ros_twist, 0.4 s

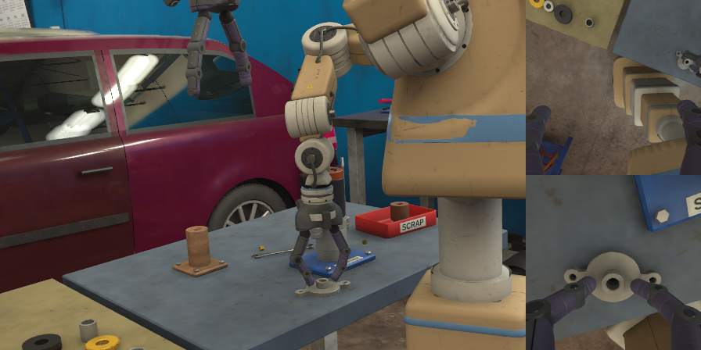R 285 -56 31, 0 0 -100, -71 -70 0, 35, tips 0 -26 146, 0 25 147. L 301 241 426, 0 0 -100, 0 -100 0, 126, tips 0 75 146, 0 -74 147. Base. Camera -159 1047 470, 44 -88 -19, -90 -43 -7

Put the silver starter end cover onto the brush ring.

right_twist: {linear: {x: -0.002, y: 0.000, z: -0.010}, angular: {x: 0.00, y: 0.00, z: 0.00}}
right_gripper: {position: 0.032}
right_thumb: {thumb_x: 0.000, thumb_y: 0.008, thumb_z: 0.000}
right_index: {index_x: 0.000, index_y: -0.006, index_z: 0.000}
left_twist: {linear: {x: 0.000, y: 0.000, z: 0.000}, angular: {x: 0.00, y: 0.00, z: 0.00}}
left_gripper: {position: 0.126}
left_thumb: {thumb_x: 0.000, thumb_y: 0.000, thumb_z: 0.000}
left_index: {index_x: 0.000, index_y: 0.000, index_z: 0.000}
cmd_vel: {linear: {x: 0.000, y: 0.000}, angular: {z: 0.000}}
